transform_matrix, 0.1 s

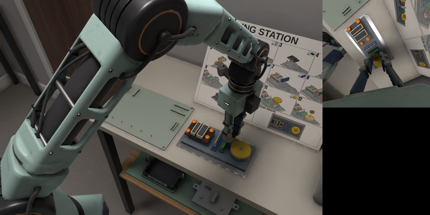R 305 -438 85, -1 1 -100, 60 -80 -1, 25. Base. Camera -205 -255 775, 67 1 -74, -5 -100 -6
matrix: 0.801 0.598 -0.006 0.305 0.598 -0.801 0.013 -0.438 0.003 -0.014 -1.000 0.085; gripper: 0.025
base: 0.000 0.000 0.000

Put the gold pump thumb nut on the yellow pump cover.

matrix: 0.764 0.645 -0.013 0.284 0.645 -0.764 0.005 -0.459 -0.007 -0.013 -1.000 0.085; gripper: 0.016
